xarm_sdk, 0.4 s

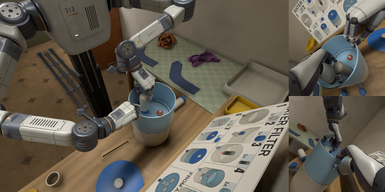R 514 -65 267, 0 57 -82, 0 82 57, 1, tips 15 38 124, 24 54 126, 7 53 125, -10 43 56, -22 42 51. L 464 35 255, -1 0 -100, -99 -12 0, 25, tips 14 -18 124, 14 -73 125, 7 -44 66, -10 -40 59, -21 -40 53. Base. Camera 803 -268 781, -49 44 -75, 68 73 -2
right.set_servo_cartesian([514.1, -64.5, 267.1, 145.3, 0.1, 180.0])
right.set_gripper_position(5)
right.move_thumb(15.4, 37.9, 123.7)
right.move_index(24.3, 54.0, 125.5)
right.move_middle(7.1, 53.1, 125.0)
right.move_ring(-10.1, 42.9, 55.9)
right.move_little(-22.0, 42.0, 50.6)
left.set_servo_cartesian([464.3, 35.2, 254.9, 179.7, 0.2, -82.9])
left.set_gripper_position(222)
left.move_thumb(14.4, -18.5, 124.2)
left.move_index(14.4, -73.3, 125.3)
left.move_middle(6.7, -43.8, 65.9)
left.move_ring(-9.9, -40.1, 58.6)
left.move_little(-21.4, -39.9, 53.4)
base.move(0.0, 0.0, 0.0)

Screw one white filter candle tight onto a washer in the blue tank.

right.set_servo_cartesian([514.2, -64.1, 267.1, 145.0, 0.2, 180.0])
right.set_gripper_position(0)
right.move_thumb(18.8, 56.0, 116.7)
right.move_index(21.8, 45.2, 122.3)
right.move_middle(5.3, 43.6, 119.6)
right.move_ring(-10.4, 42.3, 56.2)
right.move_little(-21.4, 41.5, 50.9)
left.set_servo_cartesian([463.7, 33.4, 252.8, 179.5, 0.0, -130.8])
left.set_gripper_position(91)
left.move_thumb(15.8, -36.6, 121.3)
left.move_index(17.1, -55.3, 121.5)
left.move_middle(6.7, -44.9, 62.2)
left.move_ring(-10.0, -40.9, 57.1)
left.move_little(-21.4, -40.9, 51.4)
